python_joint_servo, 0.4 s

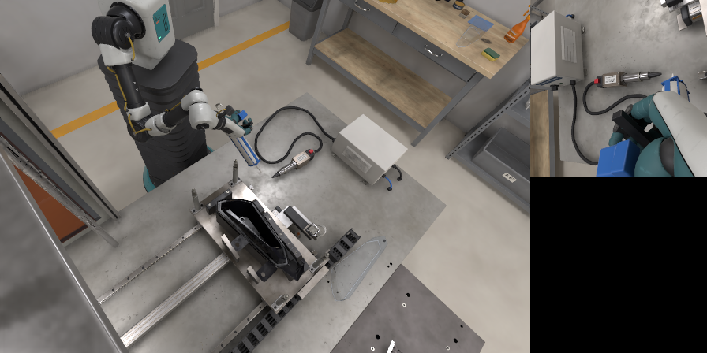R joints 14 21 125 54 -89 99, 482 -141 334, 15 96 -25, 67 -28 -68, 27, tips -12 11 120, 22 54 117, 5 52 107, -13 61 120, -25 79 111. Torso joints 465. Base. Camera 717 -858 1182, -8 51 -86, 93 35 11
arm.servo_j([0.245, 0.361, 2.188, 0.940, -1.550, 1.722])
arm.gripper.move(0.027)
arm.move_thumb(-0.012, 0.011, 0.120)
arm.move_index(0.022, 0.054, 0.117)
arm.move_middle(0.005, 0.052, 0.107)
arm.move_ring(-0.013, 0.061, 0.120)
arm.move_little(-0.025, 0.079, 0.111)
torso.move(0.465)
base.move(0.000, 0.000, 0.000)

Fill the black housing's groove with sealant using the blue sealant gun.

arm.servo_j([0.252, 0.353, 2.192, 0.931, -1.566, 1.723])
arm.gripper.move(0.012)
arm.move_thumb(-0.011, 0.026, 0.121)
arm.move_index(0.021, 0.047, 0.113)
arm.move_middle(0.006, 0.046, 0.101)
arm.move_ring(-0.013, 0.058, 0.119)
arm.move_little(-0.021, 0.074, 0.111)
